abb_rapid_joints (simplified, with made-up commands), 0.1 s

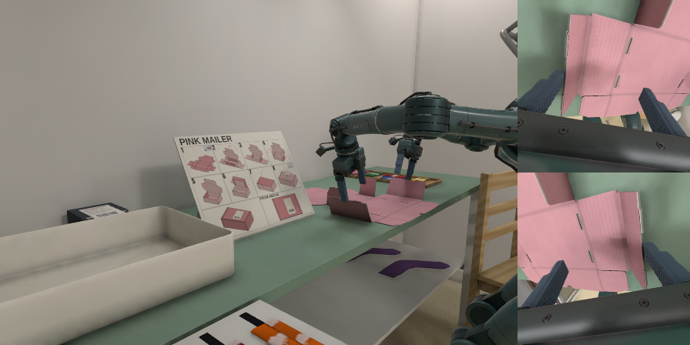R joints 71 41 -65 103 88 -86 62, 467 -111 93, 4 36 -93, -7 -93 -36, 101. L joints 101 56 -106 90 115 -75 24, 490 260 94, -3 -35 -93, -7 -93 36, 100. Torso joints 311. Base. Camera 0 1288 331, 64 -75 -17, -76 -65 0
T_ROB_R: MoveAbsJ [71.0,41.1,-65.1,102.5,88.0,-85.5,62.1], v10, fine, tool0;
T_ROB_R: g_MoveTo 101.1;
T_ROB_L: MoveAbsJ [101.1,56.4,-105.6,89.7,115.4,-74.7,24.3], v10, fine, tool0;
T_ROB_L: g_MoveTo 100.3;
Set_torso [311.3];
Set_base [0.0,0.0,0.0];

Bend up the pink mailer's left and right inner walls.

T_ROB_R: MoveAbsJ [70.3,38.2,-65.0,101.2,87.7,-83.4,63.4], v150, fine, tool0;
T_ROB_R: g_MoveTo 100.5;
T_ROB_L: MoveAbsJ [99.5,54.9,-104.6,90.3,117.2,-72.8,25.1], v150, fine, tool0;
T_ROB_L: g_MoveTo 99.8;
Set_torso [310.0];
Set_base [0.0,0.1,0.0];
